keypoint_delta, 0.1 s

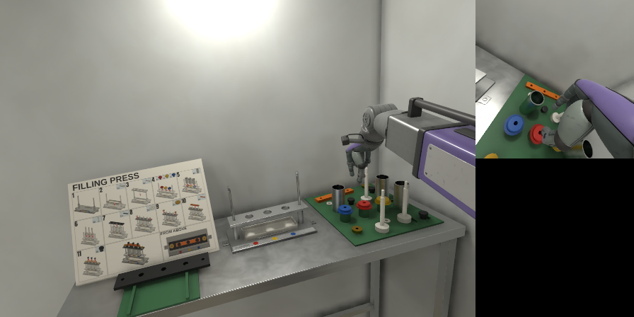R 332 349 785, -1 100 0, -1 0 100, 19, tips 15 20 121, 16 72 123, 6 36 85, -9 31 77, -18 32 69. Base. Camera 1366, -4 29 96, 99 14 0

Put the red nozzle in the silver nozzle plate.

R525543502500501494501500507t500497501i500506500m500501502r500500501l500501502 B500500500
